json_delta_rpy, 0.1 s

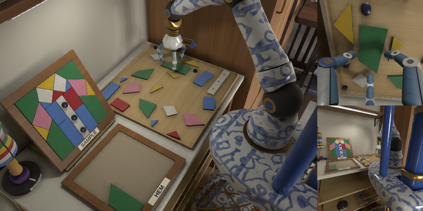R 580 -125 33, 1 0 -100, 22 98 0, 76, tips 0 -46 146, 40 23 146, -40 23 146. Base. Camera -59 680 845, 46 -51 -73, -75 -66 -1

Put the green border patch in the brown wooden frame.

{"arm": {"position": {"x": 0.3, "y": 0.1, "z": -3.7}, "rotation": {"roll": -0.3, "pitch": 0.4, "yaw": -0.5}}}
